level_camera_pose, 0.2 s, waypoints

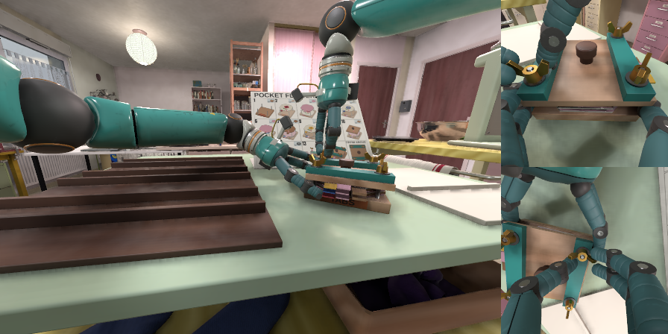R 170 46 372, 0 100 0, 22 0 98, 16, tips 0 -17 145, 12 16 147, -12 16 147. L 143 102 331, 80 43 -41, -48 6 -87, 117, tips 0 69 146, 12 -66 146, -12 -65 148. Base. Camera 925, 0 23 97, 100 0 0
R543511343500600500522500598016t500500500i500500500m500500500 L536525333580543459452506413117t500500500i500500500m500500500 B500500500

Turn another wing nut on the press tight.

R543507343500600500513500599023t500496500i500504500m500501500 L536526333581542459453507412102t500470504i500510503m500531503
